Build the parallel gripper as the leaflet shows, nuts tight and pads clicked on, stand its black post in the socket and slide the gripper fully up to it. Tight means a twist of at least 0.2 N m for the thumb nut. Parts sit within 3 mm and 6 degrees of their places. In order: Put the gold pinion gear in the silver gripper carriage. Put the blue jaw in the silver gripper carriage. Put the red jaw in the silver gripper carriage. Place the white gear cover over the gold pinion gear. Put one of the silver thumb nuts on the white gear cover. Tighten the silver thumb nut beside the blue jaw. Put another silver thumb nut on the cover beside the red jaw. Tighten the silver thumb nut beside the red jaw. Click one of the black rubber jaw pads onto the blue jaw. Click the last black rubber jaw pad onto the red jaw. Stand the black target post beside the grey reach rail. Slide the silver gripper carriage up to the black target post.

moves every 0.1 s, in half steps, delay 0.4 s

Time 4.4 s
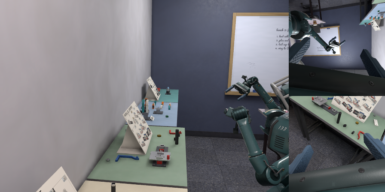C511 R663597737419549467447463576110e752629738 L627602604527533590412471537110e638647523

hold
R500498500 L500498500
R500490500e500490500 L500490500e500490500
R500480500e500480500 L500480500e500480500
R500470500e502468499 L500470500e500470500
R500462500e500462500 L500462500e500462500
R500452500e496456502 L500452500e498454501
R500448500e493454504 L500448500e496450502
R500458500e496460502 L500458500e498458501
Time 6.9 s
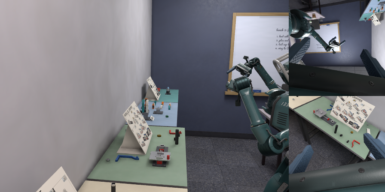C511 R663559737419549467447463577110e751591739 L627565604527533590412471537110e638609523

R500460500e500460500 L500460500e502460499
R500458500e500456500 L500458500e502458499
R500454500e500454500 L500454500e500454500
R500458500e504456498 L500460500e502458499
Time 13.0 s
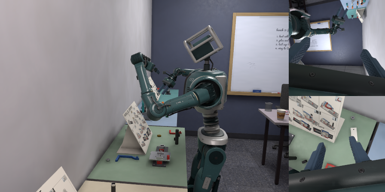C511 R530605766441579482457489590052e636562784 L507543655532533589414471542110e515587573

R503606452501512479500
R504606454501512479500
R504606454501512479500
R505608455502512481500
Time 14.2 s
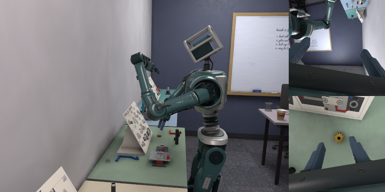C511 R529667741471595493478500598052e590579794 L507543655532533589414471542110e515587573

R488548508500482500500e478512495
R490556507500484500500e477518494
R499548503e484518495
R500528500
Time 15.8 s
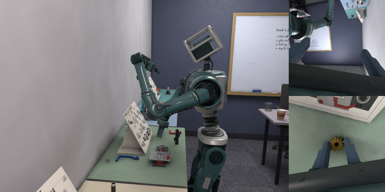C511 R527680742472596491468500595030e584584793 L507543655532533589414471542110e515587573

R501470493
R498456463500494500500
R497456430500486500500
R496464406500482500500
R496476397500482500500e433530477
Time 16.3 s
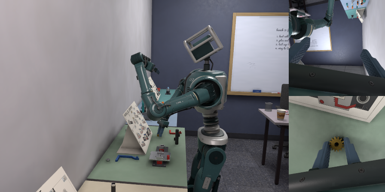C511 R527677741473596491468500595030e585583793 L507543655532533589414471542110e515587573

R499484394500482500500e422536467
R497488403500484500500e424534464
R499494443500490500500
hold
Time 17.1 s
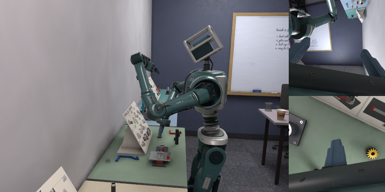C511 R526668710474596486451500587000e566591785 L507543655532533589414471542110e514587573

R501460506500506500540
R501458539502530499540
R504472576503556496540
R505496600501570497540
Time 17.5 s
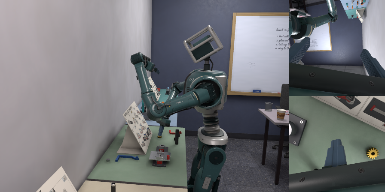C511 R527668710475596486451500587000e566591785 L507543655532533589414471542110e514587573

R506518604499570498500
R505538582500560500500
R503546556501548502500
R502532526501526502500
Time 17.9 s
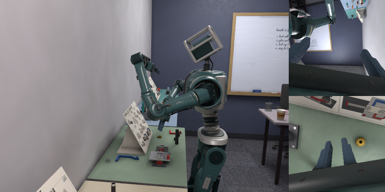C511 R527660721473596494477500597025e572587789 L507543655532533589414471542110e515587573

R502512508501510502500
hold
hold
R497526495500498500500e482506495
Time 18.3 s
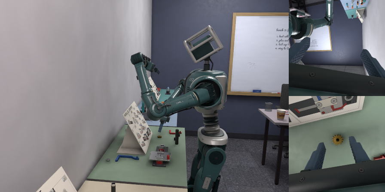C511 R528669737472596505518500598052e582586792 L507543655532533589414471542110e515587573

R496552491500496500500e474522488
R495558494
R498548496
R502528499
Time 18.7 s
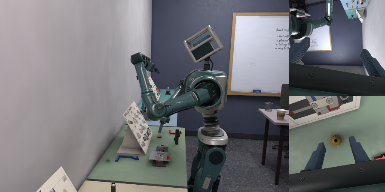C511 R528671737471596505518500598052e581586792 L507543655532533589414471542110e514587573

hold
R500504500
hold
R500504500499500498460
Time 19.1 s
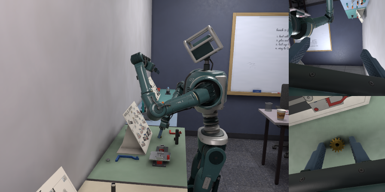C511 R527680736471596505517500599052e578591790 L507543655532533589414471542110e514587573

R500504500499500498460
R500504500500500500460
R501504497498498501460
R499504498498500501464
hold
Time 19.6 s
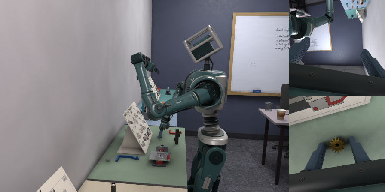C511 R528680736472596506517499598044e578591790 L507543655532533589414471542110e515587573

R499504498
hold
hold
R499488498
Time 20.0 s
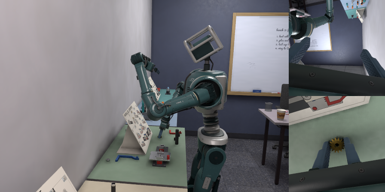C511 R528680736471596506517499598030e578591790 L507543655532533589414471542110e515587573

R500470491497496499500
R497456462500486500500
R496454428500474500500
R496464402500468500500e438522473
R494474392500466500500
R495482389500466500500
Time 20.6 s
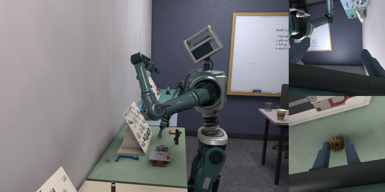C511 R527676734471596504515500599030e578590790 L507543655532533589414471542110e515587573

R495484389500466500500
R495486389500466500500e420530432
R494486387500466500500e418526424
R495486389500466500500e425522419
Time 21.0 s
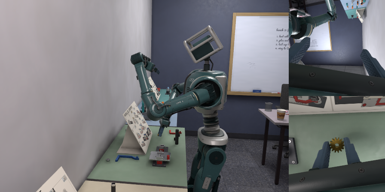C511 R526669713471596498492500600030e567594785 L507543655532533589414471542110e514587573

R496486388500466500500e431520414
R495486386498466501500e435512409
R495486389498468501500
R495486391501468502500
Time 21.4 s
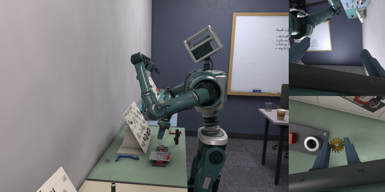C511 R525666689473596491468500595030e551601771 L507543655532533589414471542110e514587573

R495486389501466502500
R495488386498466501500
R495490389498466501500
R495494389498466501500
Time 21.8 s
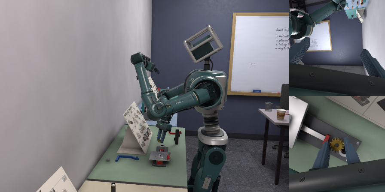C511 R525663663476596484444500583030e534604747 L507543655532533589414471542110e514587573

R494500392498468501500e484488403
R496516415498474501500
R498530445500482500500
R499526476500490500500
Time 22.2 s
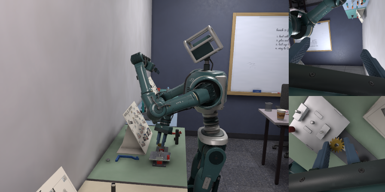C511 R524661639481596478425500566030e528604726 L507543655532533589414471542110e514587573

hold
hold
hold
R499504498498502501500
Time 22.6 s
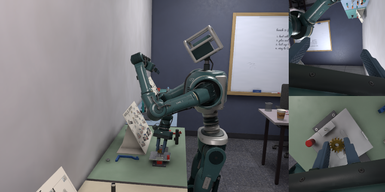C511 R524665625484596476416500555030e528604714 L507543655532533589414471542110e515587573

R498508496498504501500
R498508496
R499506498
R500506500
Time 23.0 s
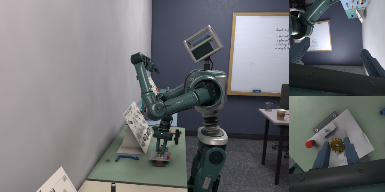C511 R524665626484596475416500555030e528604714 L507543655532533589414471542110e515587573

R500508500
R500506500
hold
hold
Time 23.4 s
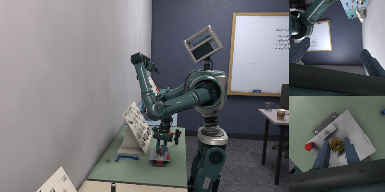C511 R523667625483595475417500556030e528605714 L507543655532533589414471542110e515587573

hold
R500508500
R500514500500500500510
R500512500500500500508
hold
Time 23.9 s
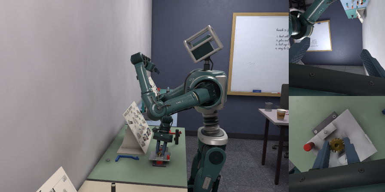C511 R523668625483595475417500556030e529606714 L507543655532533589414471542110e515587573

hold
hold
hold
R502486499 L488534493491498500460
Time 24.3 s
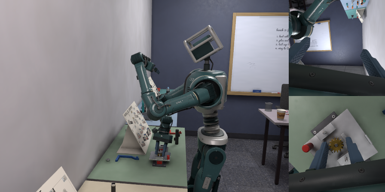C511 R523669625483595475417500556038e529606714 L507543655532533589414471542110e515587573

R501466506502504499500 L473572486480498501460
R493454537500516500500 L463596480475496499460
R490456574499528498500 L461602479472494498460
R485466596499536498500 L461608479470494499461
R484478604499538498500 L461608479470494502500
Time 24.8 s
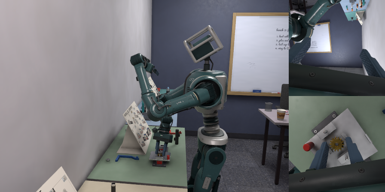C511 R523667625483595475417500556038e529606714 L505547654531537588414472542103e515588573

R485484605499538498500 L460608477470494502500
R485488605498536496500 L460606477470492502500
R485490605496536497500 L461606479471492501500
R484490608499538498500 L460608477471492501500
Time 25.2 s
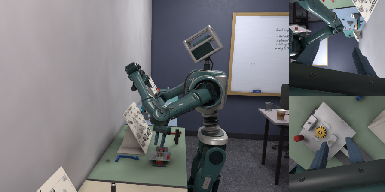C511 R521659641479595478431501572038e528603726 L497569649529553580412482544067e519592568

R486490607501538497500 L460606477470492503500
R486490607500538496500 L459604476470490503500
R486490607501538497500e545476578 L460604477470490503500
R485490605501538497500 L460604477473490504500
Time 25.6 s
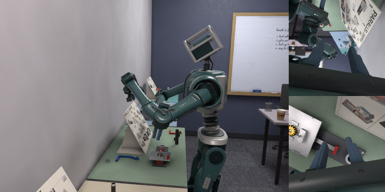C511 R517656663475595482453504588038e533602746 L489592645525569568410491542050e521595565

R483488606502538499500 L457606476473490504500
R484490604500536500500 L459606476471490505500
R487492591498532501500 L460606477471490505500
R490494570498526501500 L460604477471488505500
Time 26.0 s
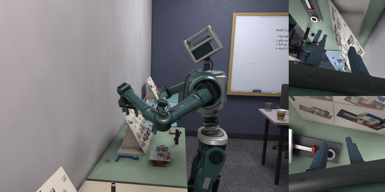C511 R514654689473596491482504598038e545597768 L480617639518584551407498537050e523599566

R494496538 L459604476472488507500
L459602476473488509500
L456602479475488508500
L459596489474488506500
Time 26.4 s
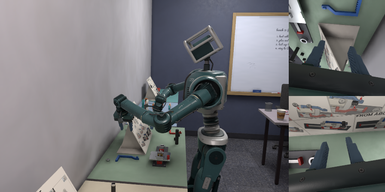C511 R511652707471596496503505600038e554594778 L472637634514592536405502531050e522601568

R498500501500502500500 L468566516473488509500
L476530543474488511500
L488516548479490508500
L498520537485494505500
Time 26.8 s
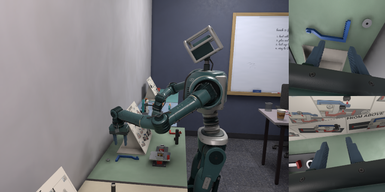C511 R511652710471596497507505600038e557592780 L464658629507598519403503522050e521604574

L503516519
L501506506
hold
hold
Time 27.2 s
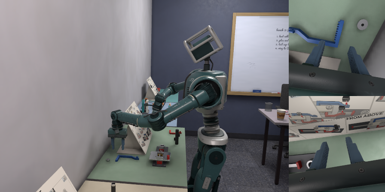C511 R510652710471596497508505600038e557592780 L460666637501600502401501515050e517605586

L500528500498498501500
L499556498497496499500
L502564499
L499552498
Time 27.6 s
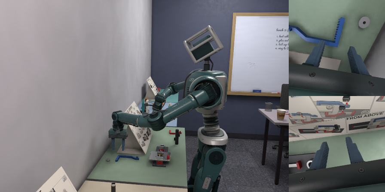C511 R510652710471596497508505600038e557592780 L460668638500600500401500514050e516605589

L500530500
hold
hold
hold
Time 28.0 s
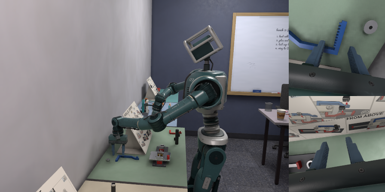C511 R510652710471596497508505600038e557592780 L460679638501600499401501513050e517608593

L500500500500500500460
L500500500500500500460
L500500500500500500460
L500500500500500500460
hold
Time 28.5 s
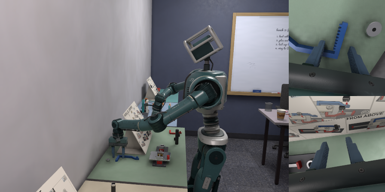C511 R510652710471596497508505600038e557592780 L460680638500600499401501513050e518609594

hold
hold
hold
hold
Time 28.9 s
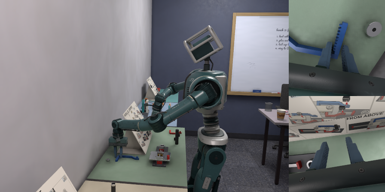C511 R510652710471596497508505600038e557592780 L460680638500600499401501513017e518609594

hold
L500484500e503502496
L501464497501494502500
L509440482504474507500
L520422463504452513500
L533422450508438516500
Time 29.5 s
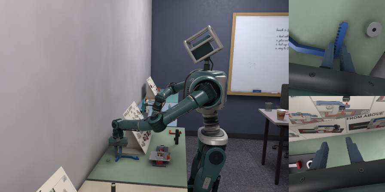C511 R510652710471596497508505600038e557592780 L460680638501600499401501513013e518609594

L544428445511434519500
L562444449514434520500
L581456460516434519500
L596472473513434505500
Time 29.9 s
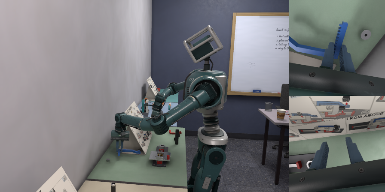C511 R510652710471596497507505600038e557592780 L463667633493600501401493489013e520608583

L606484484510434488500e548520465
L612494492506434477500
L615502497505434473500
L614508500503434474500
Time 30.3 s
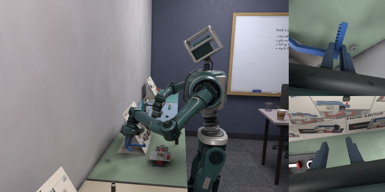C511 R510652710471596497507505600038e557592780 L477656624477597505419483444013e532609563

L606516499502436477500e532518489
L582528500500446482500e526508485
L555538500499460489500e522508491
L525530501500480496500
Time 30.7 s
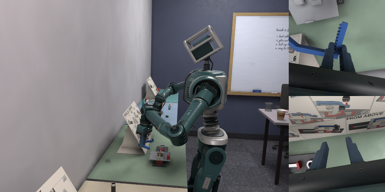C511 R510652710471596497508505600038e557592780 L503655622492600501458498409013e542615557

L509512500501494497500
hold
hold
L502510504498500501500
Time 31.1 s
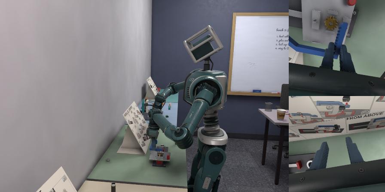C511 R510652710471596497508505600038e557592780 L515660622499600500486500401013e546616555

L503520505
L502526504499500503500
L500526500
L500516500
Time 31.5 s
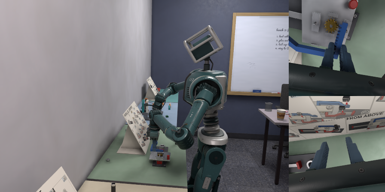C511 R510652710471596497508505600038e557592780 L515661622500600500486500401013e547617555

hold
hold
hold
L500502500
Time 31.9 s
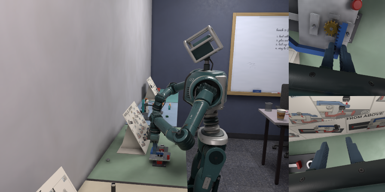C511 R510652710471596497508505600038e557592780 L516667622499600499487499401013e549618555

L500506500
L501508502
L501508502
hold
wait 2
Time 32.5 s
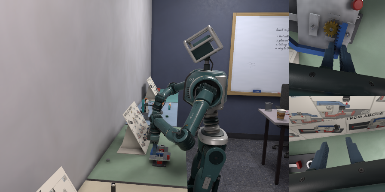C511 R510652710471596497508505600038e557592780 L516667623499600499486499401013e549618556

L500508500
L499518498500500500510
L500514500500500500506
L500504500
